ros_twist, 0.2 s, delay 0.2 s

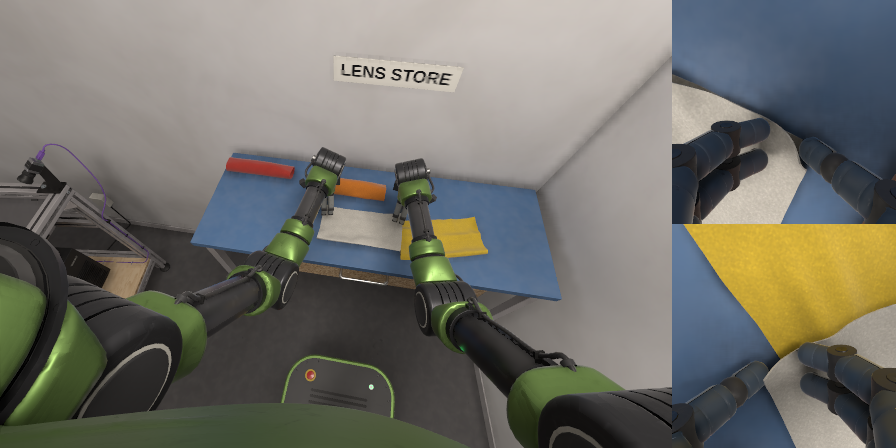R 642 -116 870, -19 0 -98, -95 26 18, 20, tips 0 -19 145, 12 18 146, -12 18 147. L 635 136 865, -22 0 -97, 94 26 -22, 20, tips 0 19 145, 12 -18 146, -12 -18 146. Base. Camera 102 11 1670, 51 9 -86, 17 -99 0

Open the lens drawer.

right_twist: {linear: {x: 0.007, y: 0.000, z: -0.001}, angular: {x: -0.01, y: -0.08, z: 0.00}}
right_gripper: {position: 0.025}
right_thumb: {thumb_x: 0.000, thumb_y: 0.000, thumb_z: 0.000}
right_index: {index_x: 0.000, index_y: 0.000, index_z: 0.000}
right_middle: {middle_x: 0.000, middle_y: 0.000, middle_z: 0.000}
left_twist: {linear: {x: 0.002, y: -0.003, z: 0.000}, angular: {x: 0.00, y: -0.11, z: 0.00}}
left_gripper: {position: 0.026}
left_thumb: {thumb_x: 0.000, thumb_y: 0.000, thumb_z: 0.000}
left_index: {index_x: 0.000, index_y: 0.000, index_z: 0.000}
left_middle: {middle_x: 0.000, middle_y: 0.000, middle_z: 0.000}
cmd_vel: {linear: {x: 0.000, y: 0.000}, angular: {z: 0.00}}
